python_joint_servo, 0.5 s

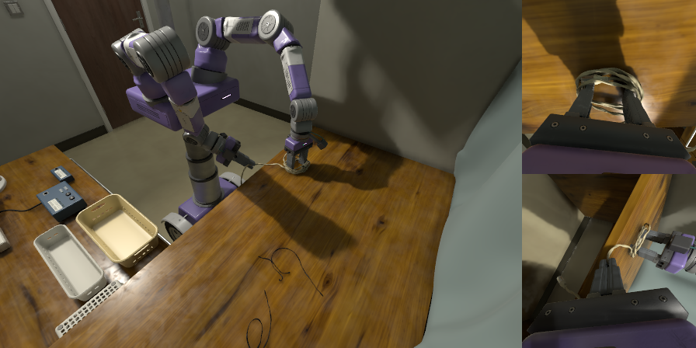R joints 12 67 -5 132 -29 -66 38, 423 -80 22, 70 44 -56, 25 59 77, 4. L joints -4 76 10 67 -42 49 -157, 553 33 12, 0 0 -100, -25 -97 0, 52. Torso joints 343. Camera 867 -599 579, -45 59 -66, 80 61 0
right.servo_j([0.218, 1.175, -0.088, 2.298, -0.506, -1.152, 0.671])
right.gripper.move(0.004)
left.servo_j([-0.067, 1.327, 0.182, 1.163, -0.730, 0.850, -2.734])
left.gripper.move(0.052)
torso.move(0.343)

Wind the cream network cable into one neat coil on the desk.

right.servo_j([0.368, 0.946, 0.143, 2.279, -0.480, -0.712, 1.264])
right.gripper.move(0.000)
left.servo_j([-0.068, 1.328, 0.182, 1.163, -0.730, 0.850, -2.734])
left.gripper.move(0.058)
